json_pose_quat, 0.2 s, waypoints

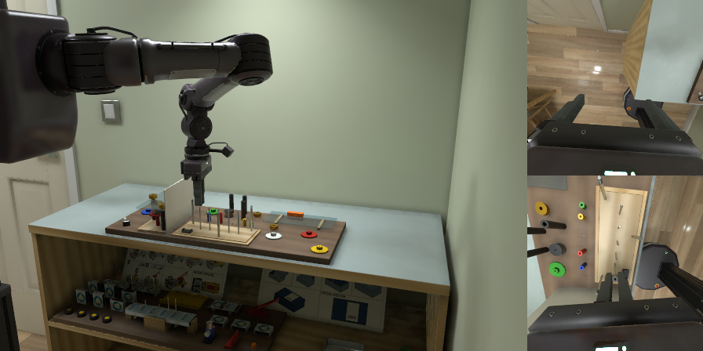R 423 -252 112, 0 0 -100, -99 -17 0, 10. L 481 421 290, 0 0 -100, 0 -100 0, 110. Base. Camera -648 -799 497, 92 31 -25, 32 -95 0
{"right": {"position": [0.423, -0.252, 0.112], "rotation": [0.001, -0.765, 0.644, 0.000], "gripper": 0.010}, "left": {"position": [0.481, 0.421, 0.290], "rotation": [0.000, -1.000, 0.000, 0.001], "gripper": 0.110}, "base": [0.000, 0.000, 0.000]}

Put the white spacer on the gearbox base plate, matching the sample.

{"right": {"position": [0.423, -0.253, 0.105], "rotation": [0.001, -0.765, 0.644, 0.001], "gripper": 0.000}}
